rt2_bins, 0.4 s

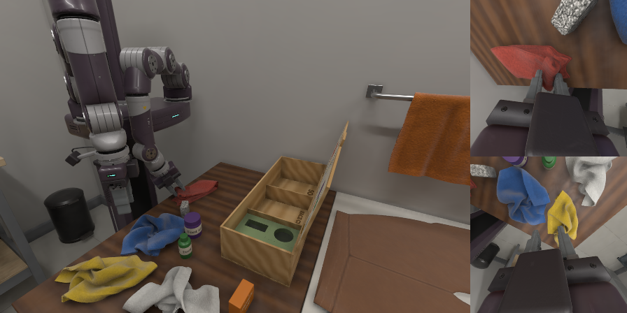R 333 -319 191, 0 0 -100, 71 -70 0, 36. L 235 -44 48, 11 44 -89, -50 -75 -44, 26. Base. Camera 813 -585 532, -46 79 -41, 87 50 -1

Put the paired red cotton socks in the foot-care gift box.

0 128 128 128 128 128 128 156 129 119 154 120 142 140 161 128 128 128
